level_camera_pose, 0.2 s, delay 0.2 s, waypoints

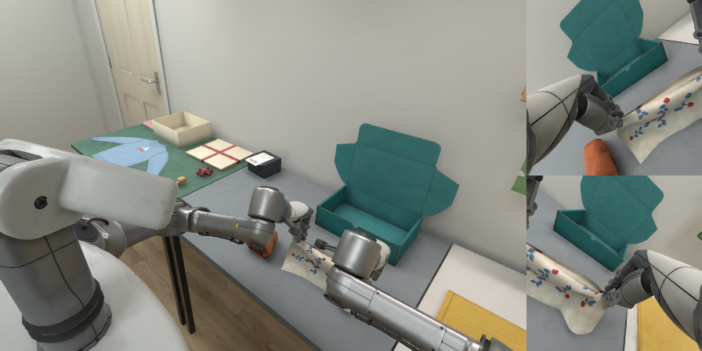R 268 609 544, 11 99 12, 66 -17 73, 0, tips 17 42 134, 26 54 136, 5 53 134, -11 51 132. L 118 610 681, 11 99 13, -66 17 -73, 0, tips 16 -38 135, 25 -51 135, 9 -53 136, -11 -52 131. Base. Camera 724, 0 51 86, 100 -1 0
R567652386511599512566483573000t500500500i500500500m500500500r500500500 L529653420511599513434517427000t500500500i500500500m500500500r500500500 B500500500

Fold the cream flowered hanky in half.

R574663394527592530561460568000t503531485i494480490m501494496r500501500 L537663428527591530439541432000t504466485i494517492m497512493r500499500 B500499500
